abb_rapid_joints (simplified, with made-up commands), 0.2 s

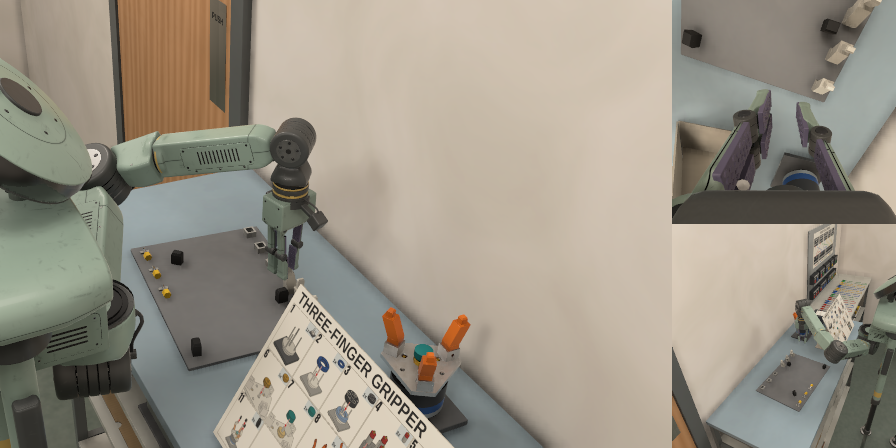R joints -74 108 65 110 63 106 34, 619 106 179, 0 0 -100, 97 23 0, 25. Torso joints 616. Base. Camera -15 -936 1014, 49 70 -52, 84 -53 9
MoveAbsJ [-74.4,108.3,65.0,109.6,63.5,105.8,33.6], v10, fine, tool0;
g_MoveTo 25.3;
Set_torso [615.7];
Set_base [0.0,0.0,0.0];

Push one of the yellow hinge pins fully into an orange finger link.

MoveAbsJ [-84.2,107.3,65.9,111.1,64.4,104.8,46.6], v400, fine, tool0;
